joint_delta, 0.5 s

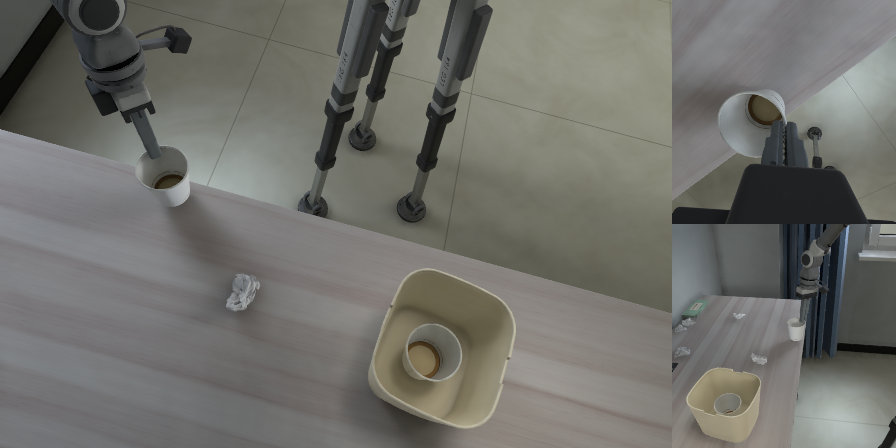R joints -8 67 6 78 4 34 7, 578 140 91, 0 13 -99, 0 -99 -13, 2. Torso joints 414. Camera 605 589 728, -29 -31 -91, -86 51 10

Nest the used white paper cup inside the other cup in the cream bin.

R418382493582512528579503
